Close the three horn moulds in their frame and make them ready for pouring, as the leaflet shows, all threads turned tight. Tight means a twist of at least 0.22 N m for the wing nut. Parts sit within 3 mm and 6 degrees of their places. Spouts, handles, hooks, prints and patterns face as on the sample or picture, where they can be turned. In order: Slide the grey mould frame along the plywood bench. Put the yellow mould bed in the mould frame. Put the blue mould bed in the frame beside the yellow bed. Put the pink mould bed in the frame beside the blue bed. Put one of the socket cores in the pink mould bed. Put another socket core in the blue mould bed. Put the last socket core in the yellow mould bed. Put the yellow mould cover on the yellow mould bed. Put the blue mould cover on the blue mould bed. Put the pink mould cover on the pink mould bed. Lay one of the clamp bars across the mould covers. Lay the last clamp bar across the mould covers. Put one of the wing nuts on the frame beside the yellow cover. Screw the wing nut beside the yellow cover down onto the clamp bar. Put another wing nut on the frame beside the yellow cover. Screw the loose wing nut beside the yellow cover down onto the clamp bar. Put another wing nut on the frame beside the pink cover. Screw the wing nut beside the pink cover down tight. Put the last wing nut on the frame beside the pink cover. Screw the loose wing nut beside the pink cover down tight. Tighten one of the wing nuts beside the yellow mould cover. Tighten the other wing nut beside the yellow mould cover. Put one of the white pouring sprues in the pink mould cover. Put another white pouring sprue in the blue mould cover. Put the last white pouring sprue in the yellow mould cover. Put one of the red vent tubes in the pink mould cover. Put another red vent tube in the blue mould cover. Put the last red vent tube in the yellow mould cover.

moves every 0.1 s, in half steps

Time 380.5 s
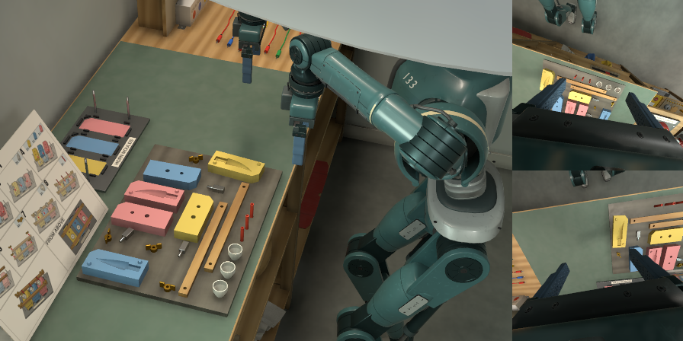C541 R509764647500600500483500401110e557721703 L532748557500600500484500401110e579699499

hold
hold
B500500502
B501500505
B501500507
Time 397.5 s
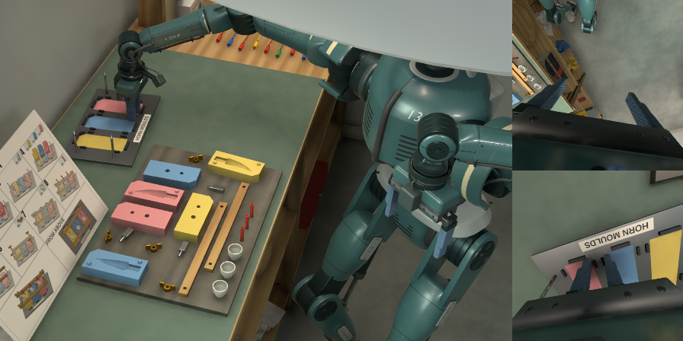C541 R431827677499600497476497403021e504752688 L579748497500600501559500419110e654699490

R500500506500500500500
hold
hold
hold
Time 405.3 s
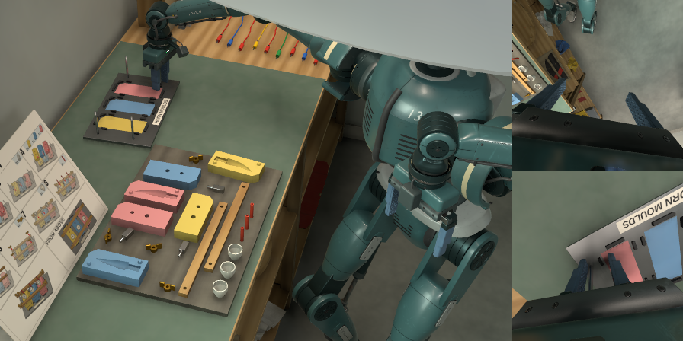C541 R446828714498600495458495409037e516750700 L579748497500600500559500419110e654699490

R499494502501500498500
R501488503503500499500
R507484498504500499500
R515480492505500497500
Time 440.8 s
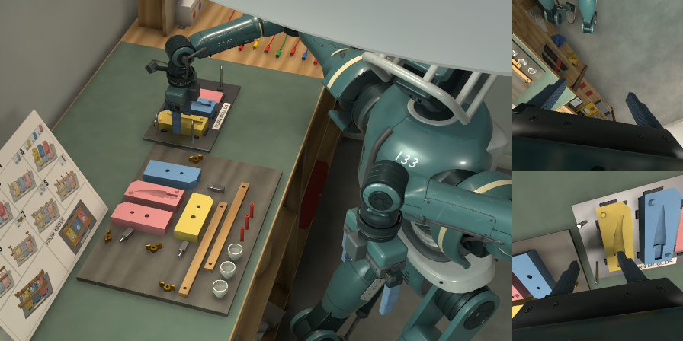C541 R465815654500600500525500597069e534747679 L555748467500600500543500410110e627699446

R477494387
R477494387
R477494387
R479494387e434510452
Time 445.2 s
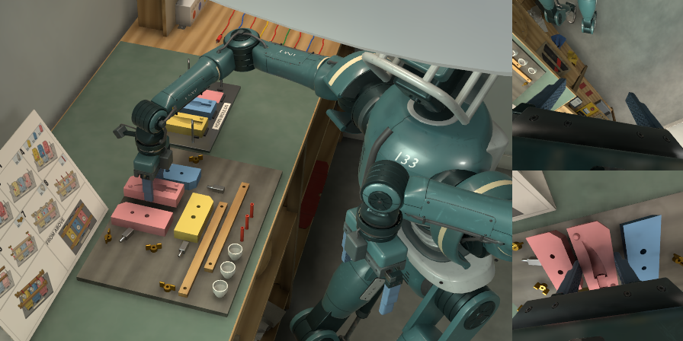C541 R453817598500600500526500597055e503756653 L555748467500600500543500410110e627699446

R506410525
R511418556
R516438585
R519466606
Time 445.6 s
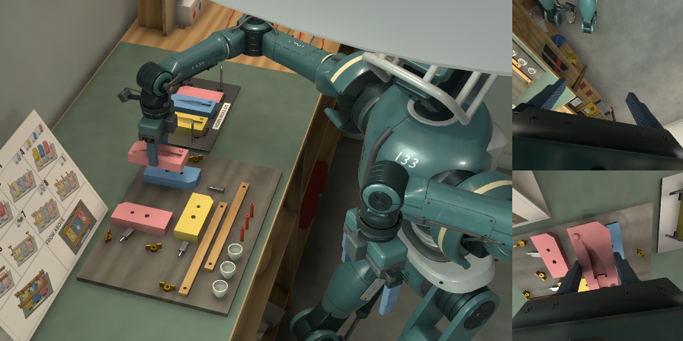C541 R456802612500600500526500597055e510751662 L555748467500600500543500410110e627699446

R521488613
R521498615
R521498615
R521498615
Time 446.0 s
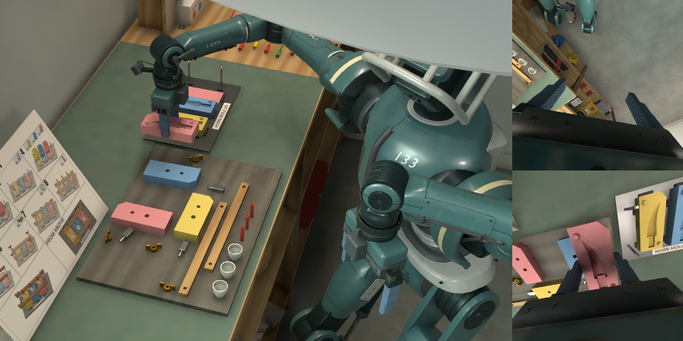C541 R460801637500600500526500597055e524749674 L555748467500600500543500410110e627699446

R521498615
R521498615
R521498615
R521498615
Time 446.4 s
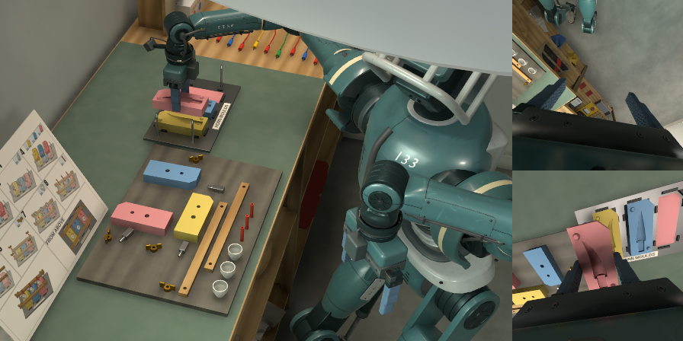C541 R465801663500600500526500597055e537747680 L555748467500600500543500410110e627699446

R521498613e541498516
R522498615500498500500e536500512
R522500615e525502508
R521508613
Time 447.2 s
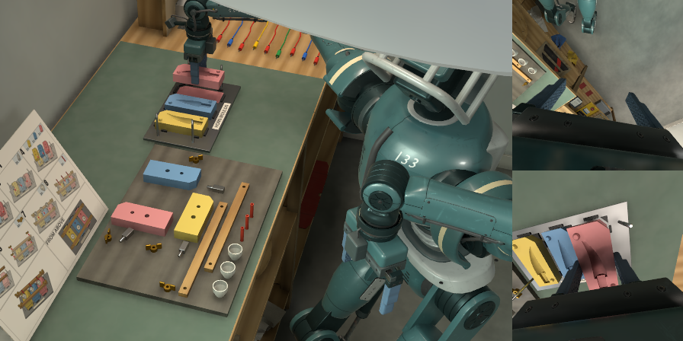C541 R473815706500600499525501597055e544747683 L555748467500600500543500410110e627699446

R502558511
R502534501502500501500
R500518500
hold
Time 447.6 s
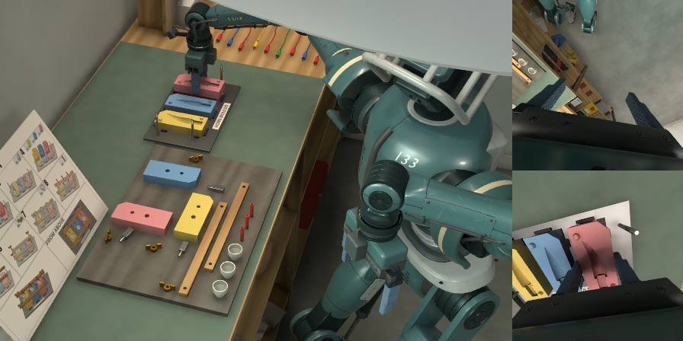C541 R473822706500600500525501597055e542747682 L555748467500600500543500410110e627699446

hold
R501498498
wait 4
R500500500
R500504500
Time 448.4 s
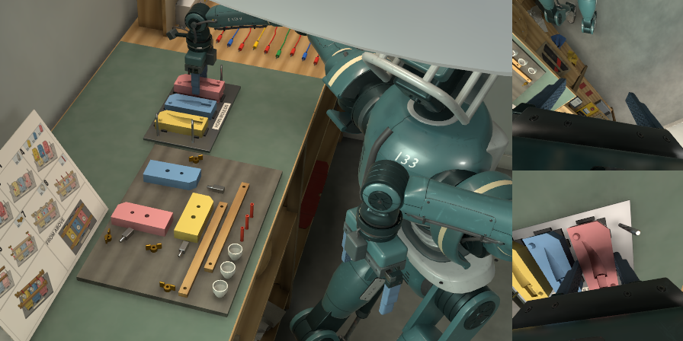C541 R473822706500600500525501597055e542747682 L555748467500600500543500410110e627699446

R500506500
R500504500
R500502500
hold
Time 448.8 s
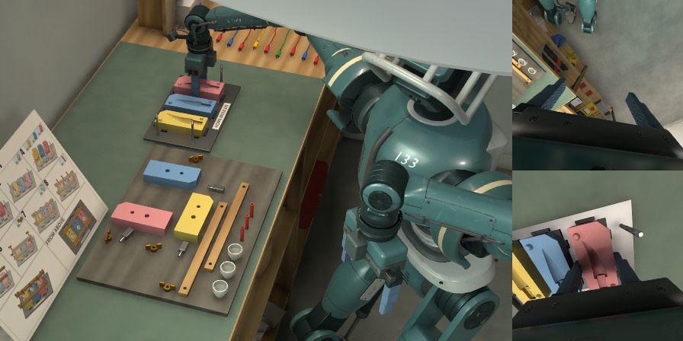C541 R473824706500600499525501597055e541747682 L555748467500600500543500410110e627699446

R500500500
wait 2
R502502501
R503506499
R501510498
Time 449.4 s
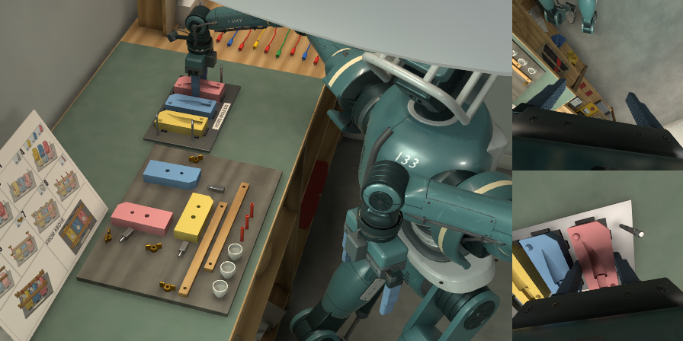C541 R473824706499600500525500597055e541747682 L555748467500600500543500410110e627699446

R501510498499498497500
hold
hold
R500504500
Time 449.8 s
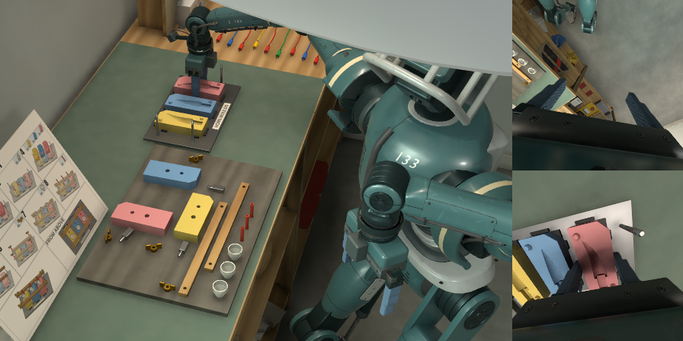C541 R473824706499600501525499597055e542747682 L555748467500600500543500410110e627699446

R500498500
R501494498
R501488498
R500488500
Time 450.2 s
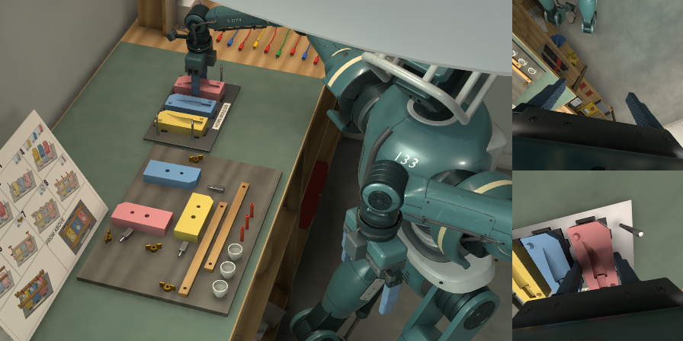C541 R473823706500600500524500597055e541747682 L555748467500600500543500410110e627699446

hold
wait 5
R501500498
R501502498500502500500
R500502500
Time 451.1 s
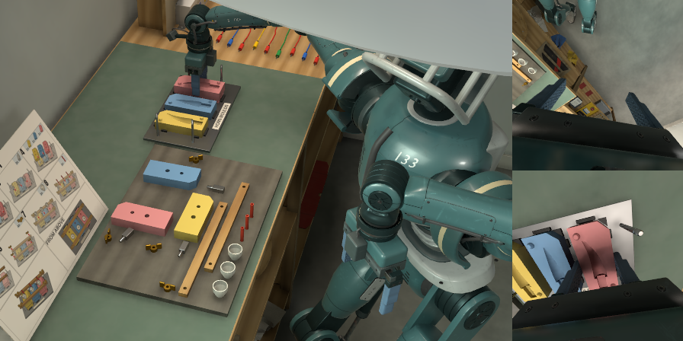C541 R473823706500600500525500597055e542747682 L555748467500600500543500410110e627699446

R498502499
R498502499
hold
R501500498
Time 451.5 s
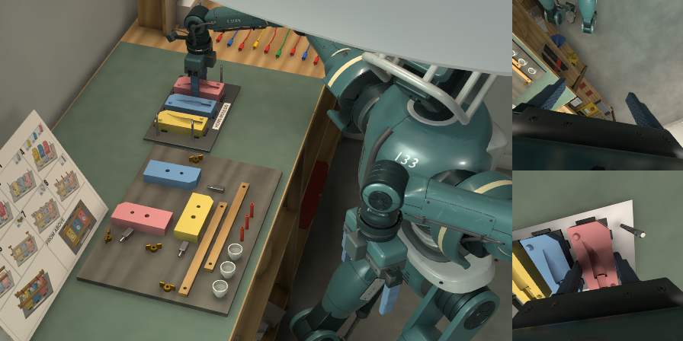C541 R473824706500600500525500597055e541747682 L555748467500600500543500410110e627699446

R503498499
R504498499
hold
R501500503
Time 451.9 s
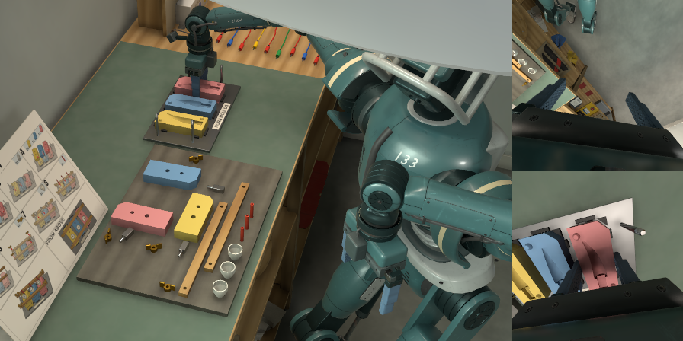C541 R474824706500600500525500597055e541747682 L555748467500600500543500410110e627699446

R499500504
R497498501
R498498499
R498498499
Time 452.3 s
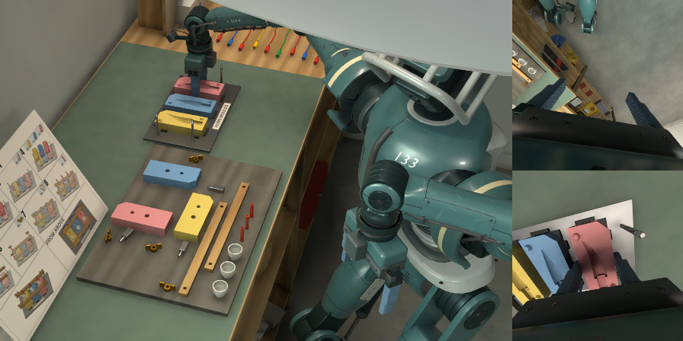C541 R473824706500600499525500597055e541747682 L555748467500600500543500410110e627699446

R499498497
R501504498
R502508501
hold
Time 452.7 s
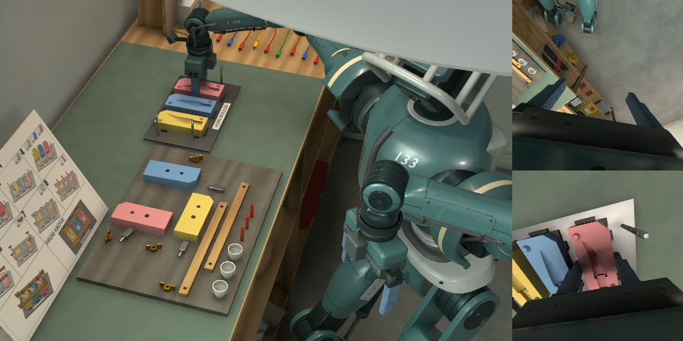C541 R473825706500600500525500597055e541747681 L555748467500600500543500410110e627699446

hold
R500502500500500500510
R500502500500500500507
hold
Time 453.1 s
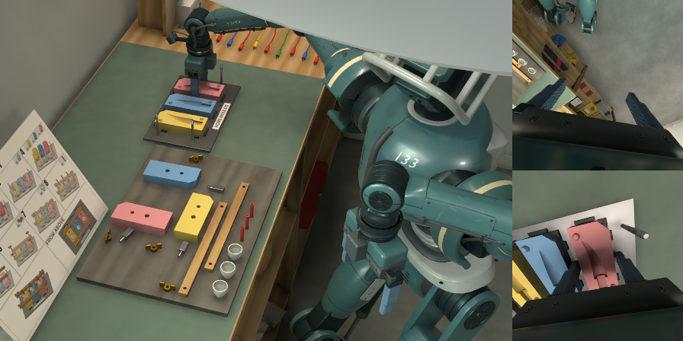C541 R473826706500600500525500597062e540747681 L555748467500600500543500410110e627699446

hold
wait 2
R500496500
R500488500
R500476500
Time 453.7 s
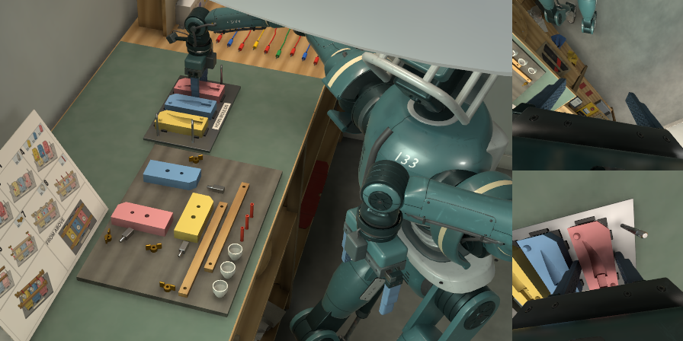C541 R473824706500600500525500597062e541747682 L555748467500600500543500410110e627699446

R498468493500498500463
R491468459500492500500e515502505
R482472422500486500500
R475482399500480500500
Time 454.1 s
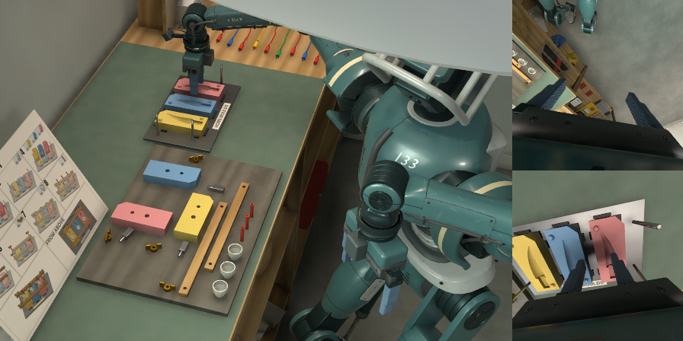C541 R471818697500600500519500598041e543747682 L555748467500600500543500410110e627699446

R474492390500476500500
R473500385498474499500
R473500385498472499500
R473500385500470500500
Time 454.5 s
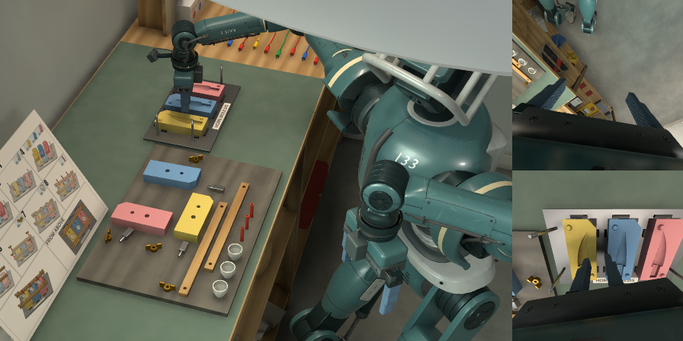C541 R465817673500600500500500600025e539748681 L555748467500600500543500410110e627699446

R473500385500468500500
R473502387498466499500
R473500387498466499500
R474500388500466500500e441506468
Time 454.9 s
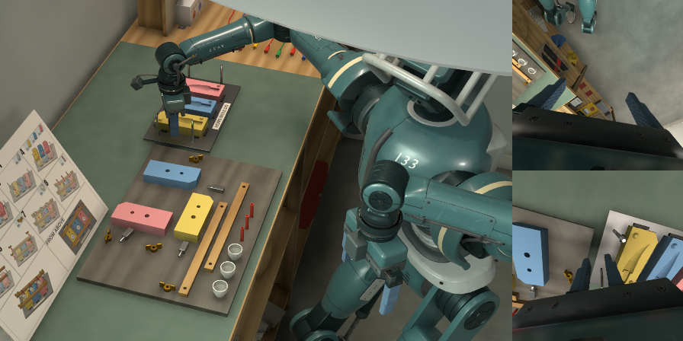C541 R459817648500600500475500597025e528750676 L555748467500600500543500410110e627699446

R473500385500464500500e436504459
R473500387500464500500e433504454
R473502387500466500500
R473498387500466500500
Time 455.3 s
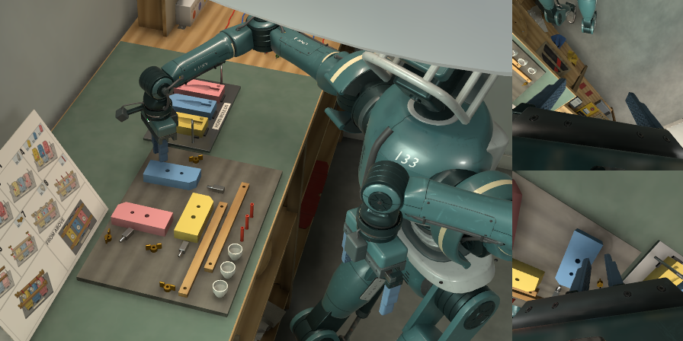C541 R453817622500600500449500586025e514751666 L555748467500600500543500410110e627699446

R474500388498466499500
R473500387498468499500
R473500387500470500500
R473500385499470502500
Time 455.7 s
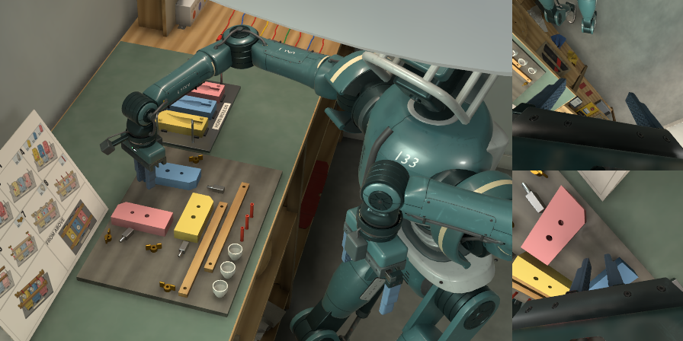C541 R447817598501600500430501571025e500753650 L555748467500600500543500410110e627699446

R473500385499472502500e454502411
R474500390500476500500e459498404
R474502394500478500500
R480510415499482502500
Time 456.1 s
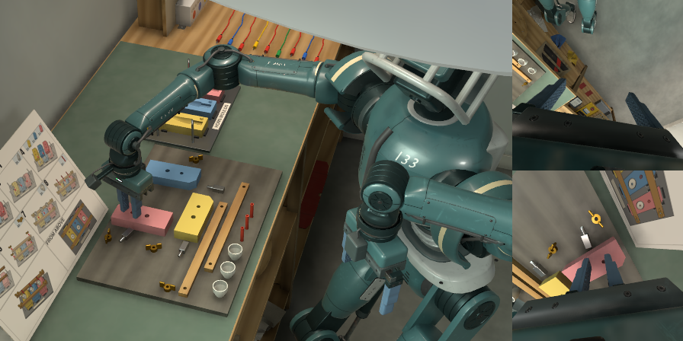C541 R441817573501600500417501556025e491754628 L555748467500600500543500410110e627699446

R487516445499490502500
R494518475499496502500
R498514493
R500508500
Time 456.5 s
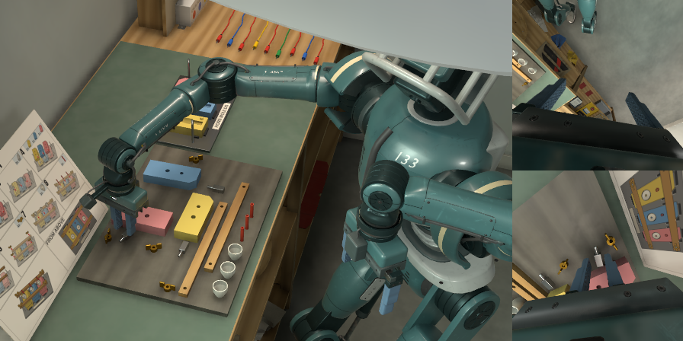C541 R440820565500600500414500552025e489756621 L555748467500600500543500410110e627699446

hold
hold
hold
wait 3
R500504500501502498500
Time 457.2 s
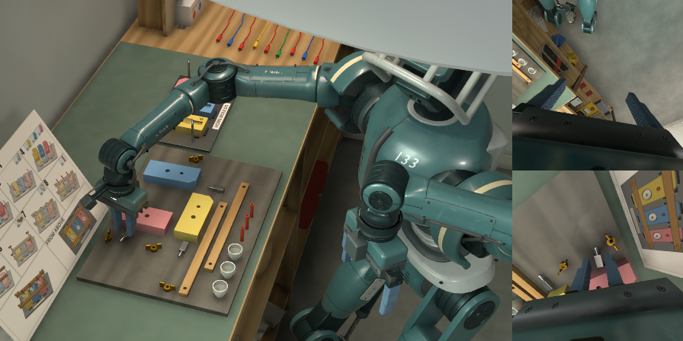C541 R440821565500600500415500552025e489756621 L555748467500600500543500410110e627699446

R498510499501504498500
R499516497
R501518498500502500500
R502516501
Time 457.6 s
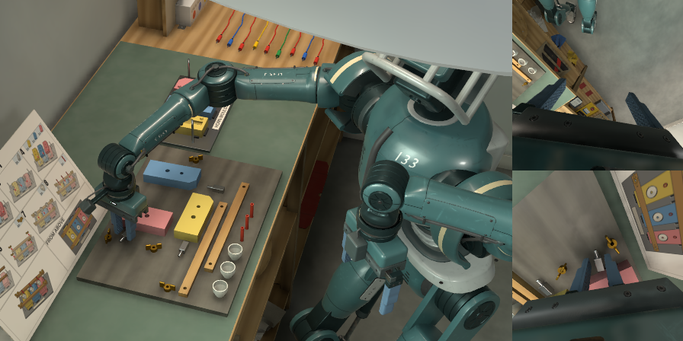C541 R440824565501600500416501554025e489757620 L555748467500600500543500410110e627699446

R499510502
hold
hold
R500500500500500500474
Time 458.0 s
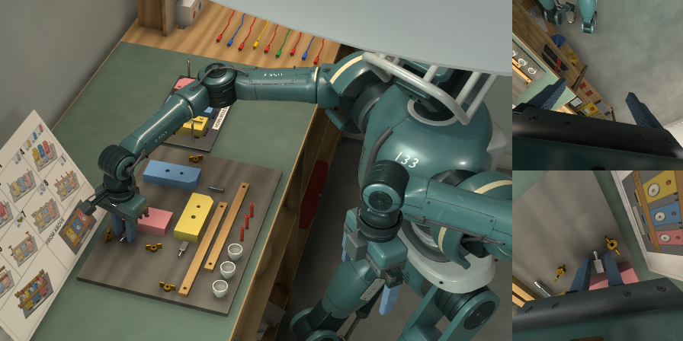C541 R440825565501600500416501554025e489758620 L555748467500600500543500410110e627699446

hold
hold
hold
hold
hold
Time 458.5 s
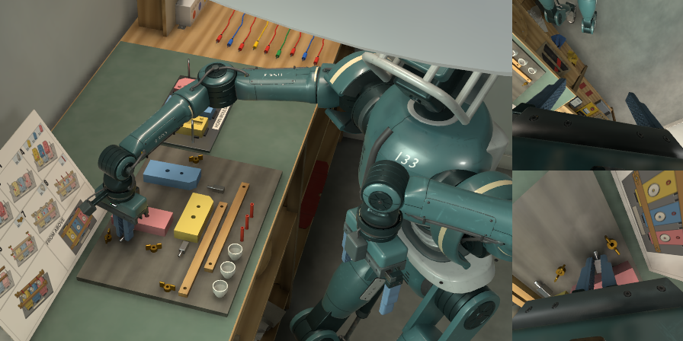C541 R440825565501600500416501554012e489758620 L555748467500600500543500410110e627699446

R500494500
R500488500
R500476500
R501466503
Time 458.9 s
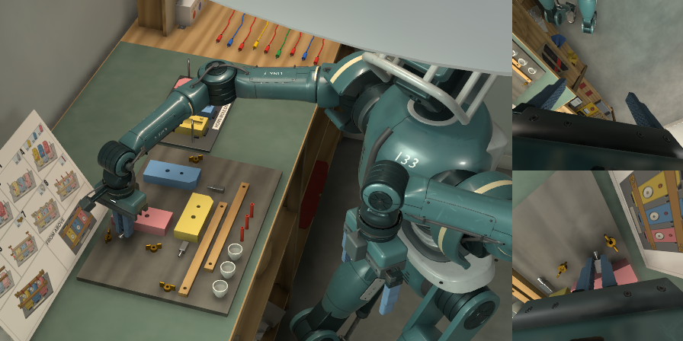C541 R439821565501600500416500554012e489757620 L555748467500600500543500410110e627699446

R502456526500504500500
R504452556500510500500
R508466589498516499500
R509486611498522499500
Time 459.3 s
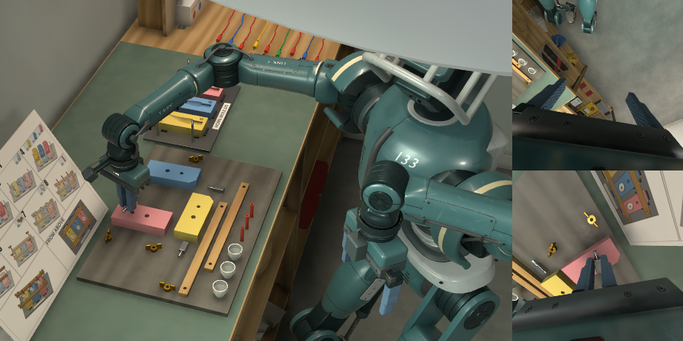C541 R441813580500600500421500561012e492753632 L555748467500600500543500410110e627699446

R508498619501526498500
R510500621501528498500
R512500620500530500500
R514500621500532500500
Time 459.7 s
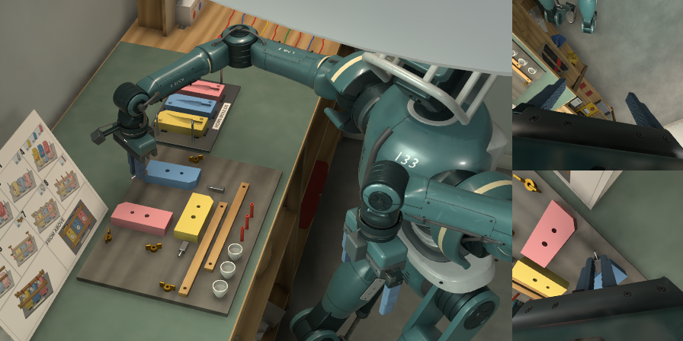C541 R443813607500600499437501577012e501752651 L555748467500600500543500410110e627699446

R517502620502532501500
R519502618503532499500
R524500618501534498500
R528498617500536500500
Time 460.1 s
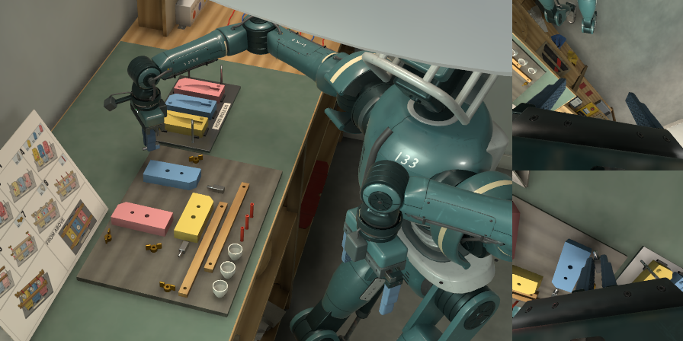C541 R448813633501600500459501591012e513751665 L555748467500600500543500410110e627699446

R534500617500536500500
R538500614500534500500
R542500613500534500500
R547500611502534501500
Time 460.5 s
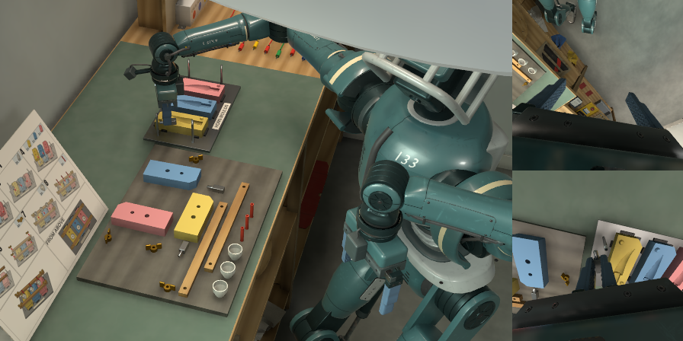C541 R457813659500600499484501599012e528749676 L555748467500600500543500410110e627699446

R552500608502534501500
R555498607500532500500
R557500608501530498500e561496525
R557500608501528498500e557500519
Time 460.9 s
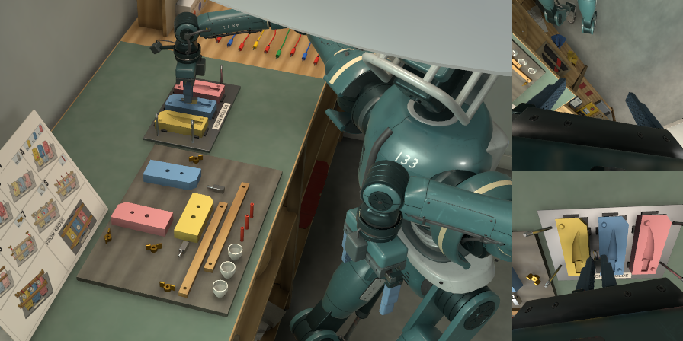C541 R469813682500600500509500600012e542747682 L555748467500600500543500410110e627699446

R557502606500526500500e552498515
R557504601502522501500
R545512580502518501500
R528518554500512500500
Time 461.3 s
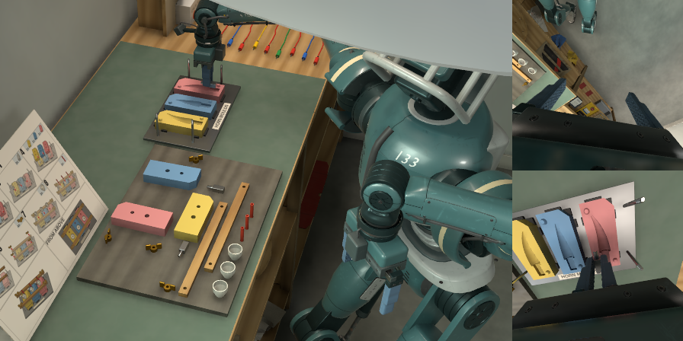C541 R480815702500600500524500597012e552746684 L555748467500600500543500410110e627699446

R514520528
R505516510
hold
hold
hold
